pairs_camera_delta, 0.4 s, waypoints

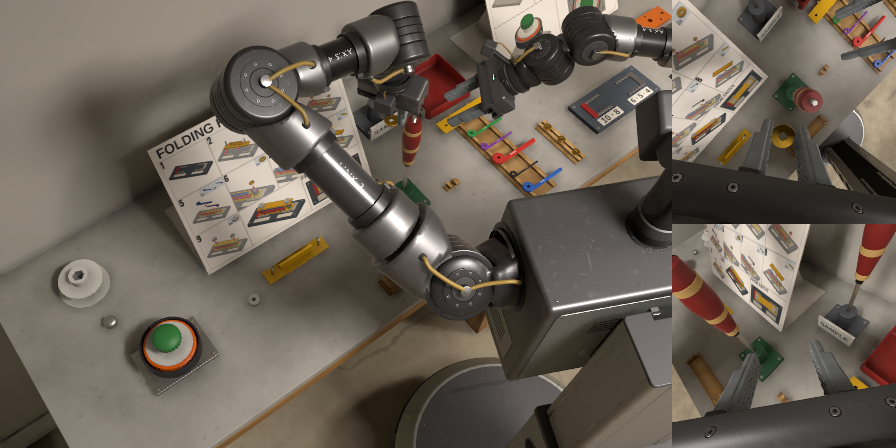R 234 -232 1468, -76 34 56, -1 -86 51, 55. L 102 -196 1316, 7 34 94, 91 36 -21, 25. Camera 1359, 0 -51 -86

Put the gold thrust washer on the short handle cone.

R: position x=+0 y=+0 z=+0 | L: position x=+34 y=-5 z=+0 rotation rx=-0.1 ry=+2.4 rz=+3.6 grip=-24
